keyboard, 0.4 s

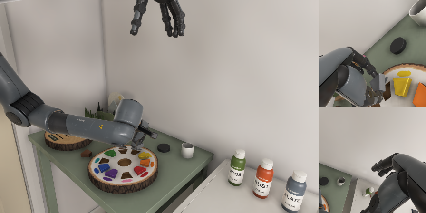R -13 -14 564, 0 100 0, 83 0 55, 96, tips 17 -13 122, 29 106 123, 6 107 125, -18 107 121. L -75 382 678, -22 95 23, -32 15 -93, 14, tips 16 -25 124, 25 -66 125, 6 -45 64, -13 -42 57. Camera 453, 1 33 95, 100 -3 0

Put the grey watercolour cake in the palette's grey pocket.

L> a6 f4 q3 l1 x14
